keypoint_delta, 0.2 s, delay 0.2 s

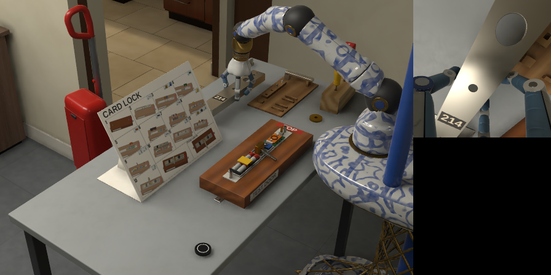R 118 1090 1900, -5 100 3, 79 6 -61, 62, tips 0 -47 147, 27 22 145, -28 22 145. Base. Camera 1151, 0 56 83, 100 0 0

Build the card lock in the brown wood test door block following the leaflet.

R483531512507498496484500514t500515498i496491498m504492498 B500500500
